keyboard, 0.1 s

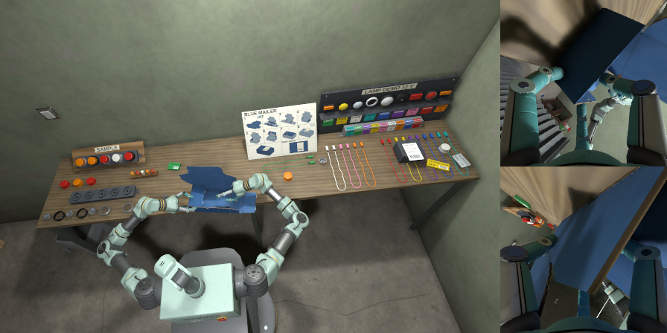R -288 1336 708, -89 45 -3, 8 9 -99, 84, tips 0 -52 146, 40 23 147, -44 26 147. L -459 1326 650, 73 62 29, -1 -42 91, 65, tips 0 35 145, 41 -19 147, -35 -25 147. Base. Camera 2238, -9 83 55, 99 10 0

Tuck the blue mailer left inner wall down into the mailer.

R> z28 L> a2 r1 w7 e3 l1 x16
